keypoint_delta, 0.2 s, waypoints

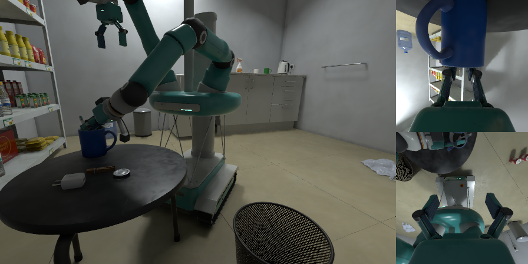R -314 -133 715, 0 100 0, -91 0 42, 96. L -365 138 601, -80 49 34, -39 0 -92, 22. Camera 709, 0 25 97, 100 -1 0

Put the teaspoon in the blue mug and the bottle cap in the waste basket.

R500500501 L550460470501500500500500500
